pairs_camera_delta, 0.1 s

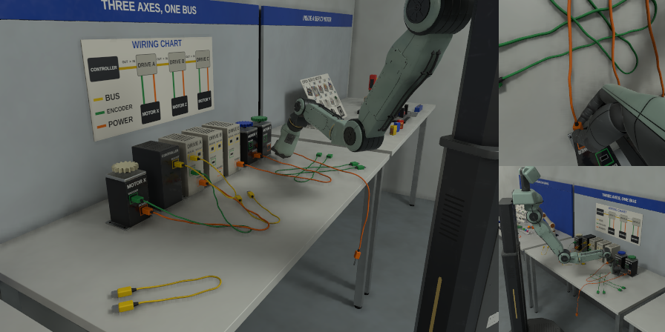R 132 -73 1686, -28 11 95, -29 94 -19, 3, tips 20 41 148, 21 71 150, 8 54 76, -13 52 67. Base. Camera 521, 0 -95 -32

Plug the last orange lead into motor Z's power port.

position x=-6 y=-1 z=+3 rotation rx=+0.0 ry=-0.3 rz=-0.1 grip=-3 thumb thumb_x=+1 thumb_y=+17 thumb_z=-6 index index_x=+3 index_y=-17 index_z=-6 middle middle_x=+0 middle_y=+0 middle_z=+0 ring ring_x=+0 ring_y=+0 ring_z=+0
